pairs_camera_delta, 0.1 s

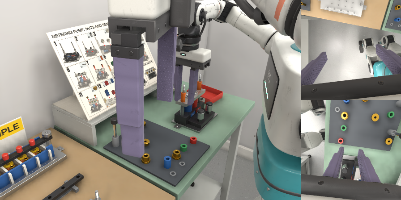R 107 -5 827, 0 88 47, -80 -28 53, 36. L 2 20 353, 0 88 47, 31 -45 84, 128. Base. Camera 549, 0 -88 -47

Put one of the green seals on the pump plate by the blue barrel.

R: position x=+1 y=+44 z=-16 rotation rx=-0.5 ry=-0.2 rz=+0.2 | L: position x=+0 y=+0 z=+0 rotation rx=+0.1 ry=+0.0 rz=+0.0 | base forward=+0 left=+0 turn_left=+0.0
